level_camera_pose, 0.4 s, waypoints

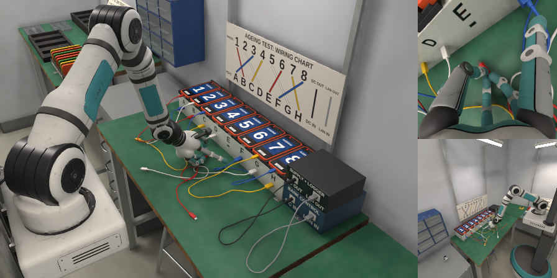R -30 841 1118, 52 76 39, -60 65 -47, 5, tips 0 -10 143, 100 -32 140, 7 7 144, -8 9 144, -89 -29 145. Base. Camera 861, -1 57 82, 100 1 0
R493710529552576539440565453005t500500500i500500500m500500500r500500500l500500500 B500500500

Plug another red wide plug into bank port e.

R492711529550577540441564452010t500496504i513495489m501505503r499504502l477492484
